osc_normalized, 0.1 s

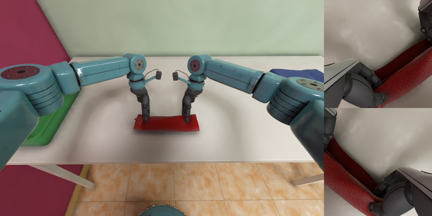R 487 -105 843, -82 8 -57, 57 0 -82, 10, tips 16 36 123, 21 60 124, 5 62 124. L 488 67 847, -82 -9 -56, -57 -1 82, 4, tips 16 -39 124, 21 -57 124, 4 -59 124. Base. Head 0 50. Camera 173 0 1291, 64 0 -77, 0 -100 0

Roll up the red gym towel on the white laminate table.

[0.010, 0.000, -0.007, 0.001, -0.037, -0.001, 1.00, 0.000, 0.000, 0.000, 0.000, 0.000, 0.000, 0.000, 0.000, 0.000, 0.013, 0.000, -0.012, 0.000, -0.038, 0.000, 1.00, 0.000, 0.000, 0.000, 0.000, 0.000, 0.000, 0.000, 0.000, 0.000, 0.000, 0.000, 0.000, 0.000, 0.000]
